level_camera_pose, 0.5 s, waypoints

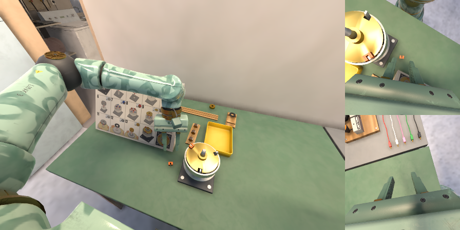R 532 338 35, 40 91 -14, -36 2 -93, 46. L -5 414 256, -1 91 -40, -100 1 5, 33. Base. Camera 520, 0 70 72, 100 0 0
R633584259540591486464502407046 L499603314499591460400501505033 B500500500

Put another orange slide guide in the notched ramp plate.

L498617314503591458400501494033
